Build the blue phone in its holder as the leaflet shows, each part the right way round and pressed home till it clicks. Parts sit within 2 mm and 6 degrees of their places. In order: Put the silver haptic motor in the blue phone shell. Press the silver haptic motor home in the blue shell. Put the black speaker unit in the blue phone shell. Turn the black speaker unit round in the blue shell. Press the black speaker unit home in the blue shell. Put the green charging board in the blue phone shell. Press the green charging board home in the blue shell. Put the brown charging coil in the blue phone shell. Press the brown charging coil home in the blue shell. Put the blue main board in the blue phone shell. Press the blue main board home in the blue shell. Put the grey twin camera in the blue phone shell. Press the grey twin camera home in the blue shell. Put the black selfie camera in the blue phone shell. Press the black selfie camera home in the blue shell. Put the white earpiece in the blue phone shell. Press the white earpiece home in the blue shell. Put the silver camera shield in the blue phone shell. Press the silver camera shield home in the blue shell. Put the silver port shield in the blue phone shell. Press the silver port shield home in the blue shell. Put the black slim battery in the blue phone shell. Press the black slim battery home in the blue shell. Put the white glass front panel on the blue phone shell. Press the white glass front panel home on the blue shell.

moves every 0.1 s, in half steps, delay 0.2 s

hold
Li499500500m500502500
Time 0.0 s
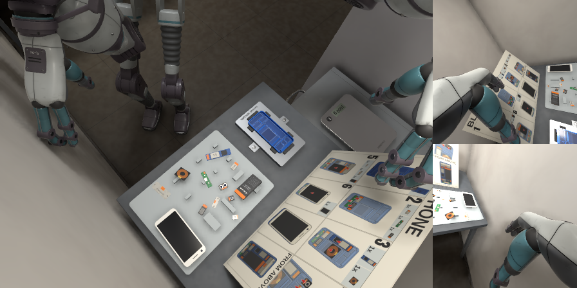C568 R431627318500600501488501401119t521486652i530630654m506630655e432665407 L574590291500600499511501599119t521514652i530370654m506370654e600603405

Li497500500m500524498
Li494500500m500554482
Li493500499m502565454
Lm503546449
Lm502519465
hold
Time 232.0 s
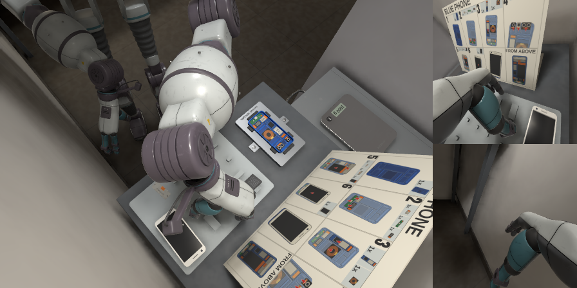C568 R419729350501600500478500402119t521486652i530630654m506630655e334643442 L510645266481597484402481503053t522492653i521392654m509445593e506621385

hold
hold
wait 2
L496486511
L491472523
L484452539
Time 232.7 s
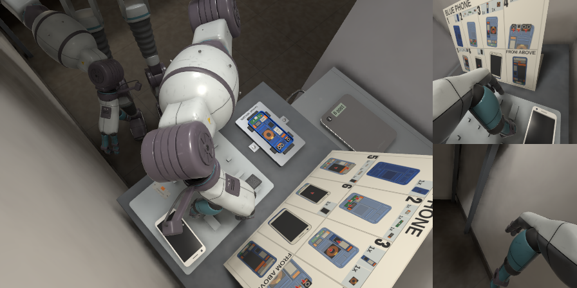C568 R419729350501600500478500402119t521486652i530630654m506630654e334643442 L510644266481597484402481503053t522492653i521392654m509445593e506621386

L478446552
L476446551
L478454541500502500500e434530509
L482460534e363546500
L482470534502500501500e344542495
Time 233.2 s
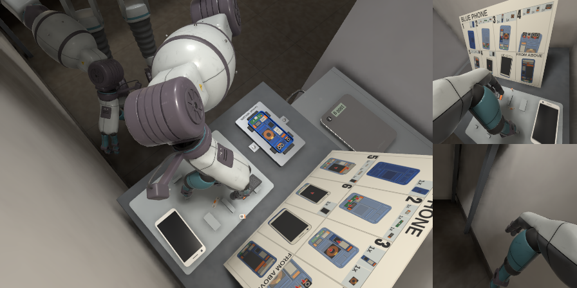C568 R419729350500600500478500402119t521486652i530630654m506630654e334643442 L506631277481597483402482504053t522492653i521392654m509445593e504625390

L486474531503498499500e378524494
L492482521e428508496
L499492509e469500498
hold
hold
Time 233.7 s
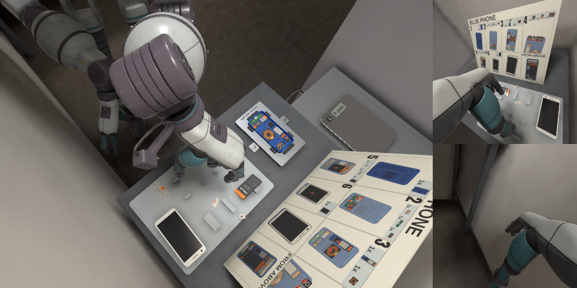C568 R419729350501600500478500402119t521486652i530630654m506630654e334643442 L503626283480597483402480503053t522492653i521392654m509445593e478631390

hold
hold
hold
hold
L508498502501512498500e533502508
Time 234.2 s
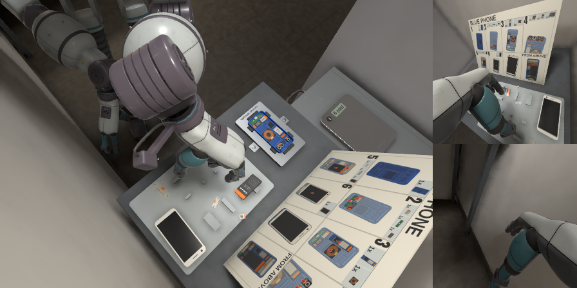C568 R419729350501600500478500402119t521486652i530630654m506630655e334643442 L503626283481597484402481503053t522492653i521392654m509445593e478631390

L516496505502526497500e567502517
L528494507503542495500e582502526
L534490509502554497500e578500530
L538488511503564495500e597494537
L539488512501568494500e637480547
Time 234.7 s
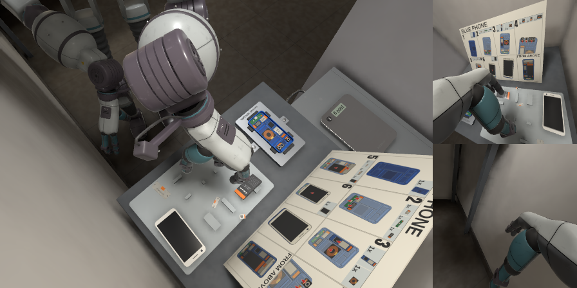C568 R419729350501600500478500402119t521486652i530630654m506630655e334643442 L508625285481598491405484528053t522492653i521392654m509445593e492631394

L542490516501568494500e648472553
L544488517500568496500e621472551
L540490515499570495500
L538486514496570495500
L538488514496568495500
